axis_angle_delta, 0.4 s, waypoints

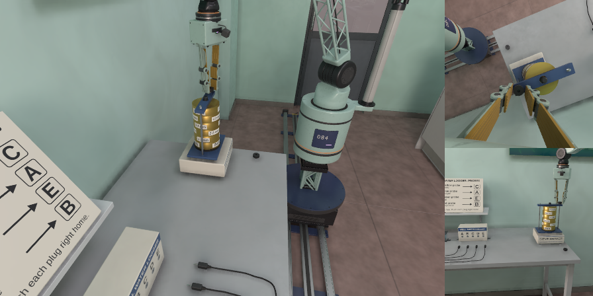R 493 -570 326, 0 0 -100, 87 -49 0, 37. Base. Camera 1485 -329 701, -82 -16 -55, -19 98 0

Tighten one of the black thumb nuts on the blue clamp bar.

position: 0.0 0.0 0.0; rotation: 0.00 0.00 1.00 37.5
base: 0.0 0.0 0.0
